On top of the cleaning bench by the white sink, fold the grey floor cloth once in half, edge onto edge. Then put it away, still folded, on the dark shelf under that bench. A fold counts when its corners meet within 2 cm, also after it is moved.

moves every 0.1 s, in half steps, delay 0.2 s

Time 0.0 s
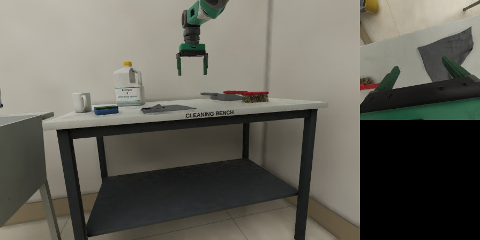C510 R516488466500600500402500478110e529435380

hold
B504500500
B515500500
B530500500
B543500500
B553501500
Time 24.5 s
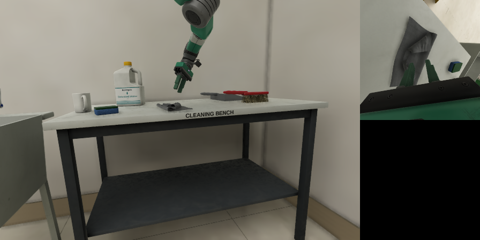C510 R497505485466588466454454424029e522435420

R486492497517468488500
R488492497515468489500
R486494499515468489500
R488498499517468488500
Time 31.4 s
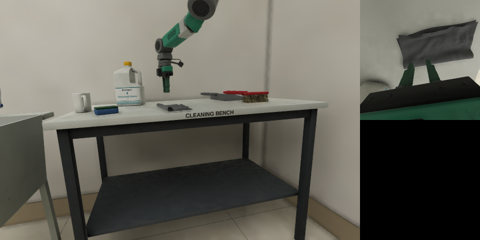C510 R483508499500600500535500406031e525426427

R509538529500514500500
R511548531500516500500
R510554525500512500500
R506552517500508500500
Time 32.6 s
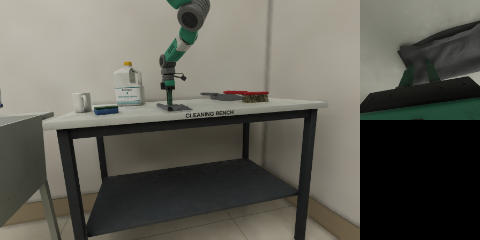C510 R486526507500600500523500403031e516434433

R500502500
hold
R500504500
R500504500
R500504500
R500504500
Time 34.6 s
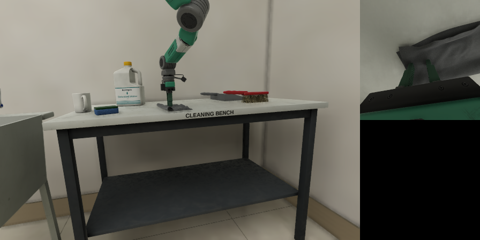C510 R486527507500600500523500403031e516434433

hold
R500506498500500500497
hold
R500506498500500500497
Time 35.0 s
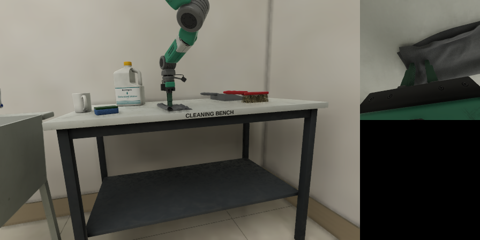C510 R486527507500600500523500403025e516434433

hold
R500506498500500500497
hold
R498506498500500500497
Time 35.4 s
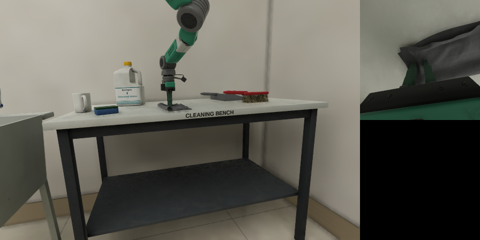C510 R486527507500600501523501403020e516434433

hold
R500506496498500500497
hold
R500506498500500500497
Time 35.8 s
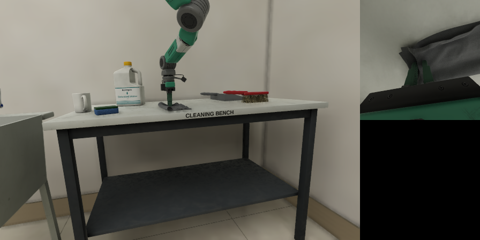C510 R486527507500600501523501403014e516435433

hold
R498506498500500500497
hold
hold
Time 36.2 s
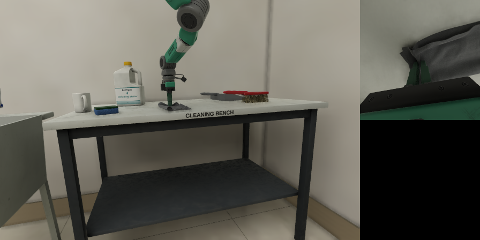C510 R486527507500600501523501403007e516434433

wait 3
R501490492504500500500
R501470486508500501500
R504448480514502503500
R504432478520502504500
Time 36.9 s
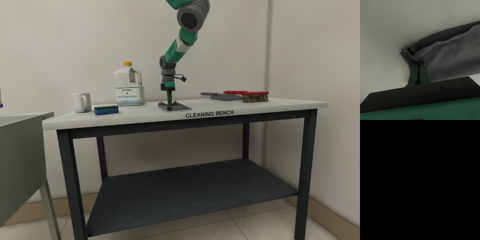C510 R486526507500600502523502403003e517434432

R505426472522500506500
R507424469522500506500
R507424465524500506500
R507428463524500506500
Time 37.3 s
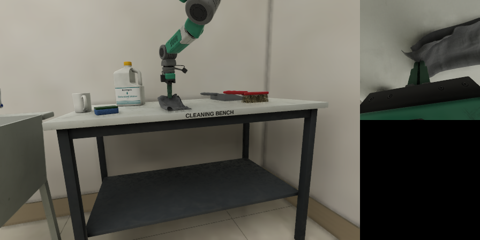C510 R486514502497599514522514404003e525432419

R507428463524500506500
R509424465524500506500
R507422467524500506500
R507424469524500506500
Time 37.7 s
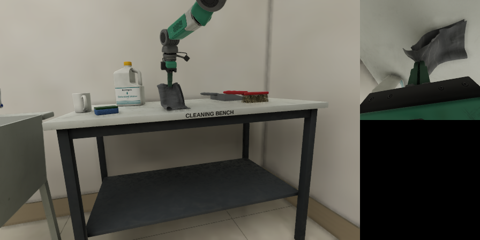C510 R488498495494595531521531407003e531428400

R507424470524500504500
R506426474522500504500
R504440480518500504500
R503456486512498503500
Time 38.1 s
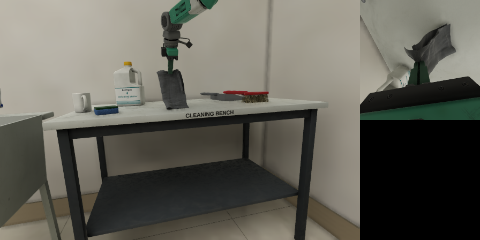C510 R490482488490588546519547414003e533422383

R503478492506498503500
hold
hold
hold
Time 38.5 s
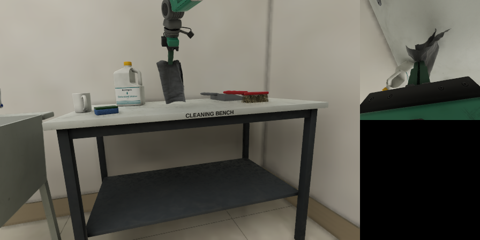C510 R490472484488583554519555419003e533418374

hold
hold
hold
hold
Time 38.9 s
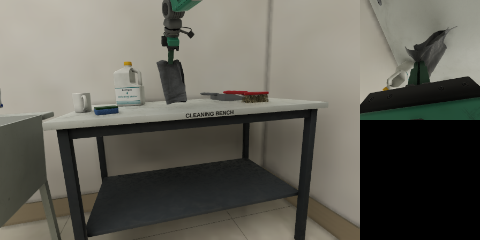C510 R490472484488583554519555419003e533418374

hold
hold
hold
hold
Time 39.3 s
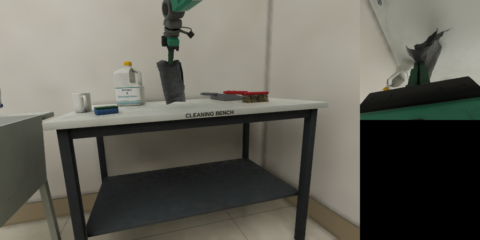C510 R490472484488583554519555419003e533418374

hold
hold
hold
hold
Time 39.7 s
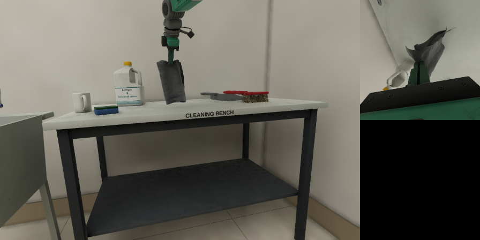C510 R490472484488583554519555419003e533418374

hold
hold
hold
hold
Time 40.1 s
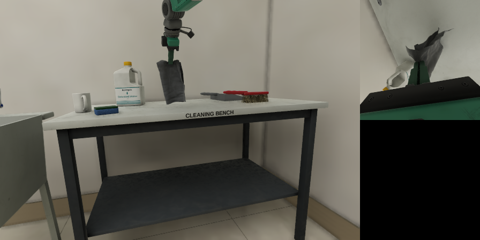C510 R490472484488583554519555419003e533418374

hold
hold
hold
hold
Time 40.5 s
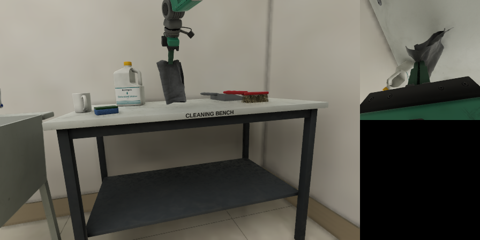C510 R490472484488583554519555419003e533418374

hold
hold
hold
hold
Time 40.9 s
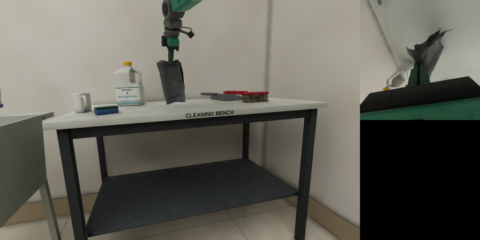C510 R490472484488583554519555419003e533418374

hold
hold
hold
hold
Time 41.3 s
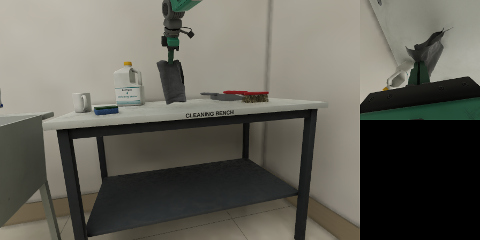C510 R490472484488583554519555419003e533418374

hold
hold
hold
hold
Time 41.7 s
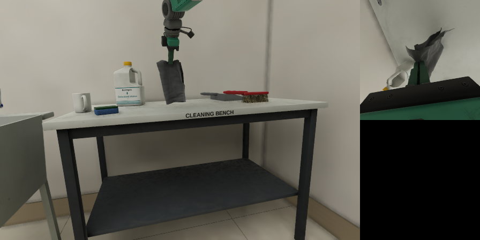C510 R490472484488583554519555419003e533418374

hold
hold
R511498487
R527498470e494484457
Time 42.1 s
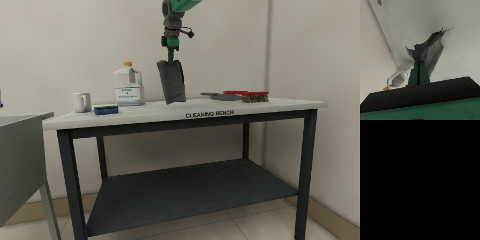C510 R490472484488583554519555419003e533418374

R543498450
R552498439
R561498429498500500500
R563500427
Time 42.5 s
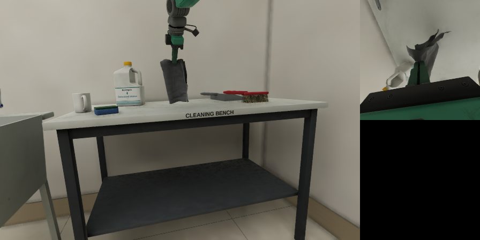C510 R496472477488583554519555419003e532415366

R563500427498500500500e481432428
R563498425498500500500e476432434
R565498426e473432439
R565498426498500500500e473432445
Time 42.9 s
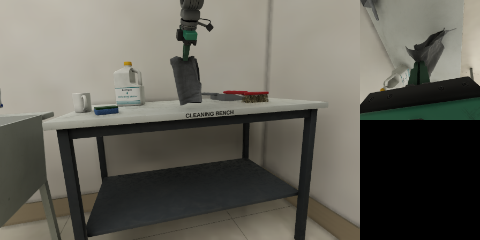C510 R509472462488584553519554418003e529401350

R563498425
R563498427498500500500
R565498428496500500500
R565498428
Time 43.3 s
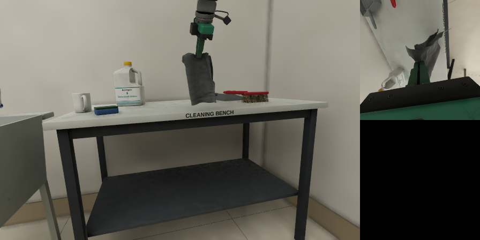C510 R523471447488585552519553417003e524387339

R563498425
R561500427498500500500
R561500429
R558498435
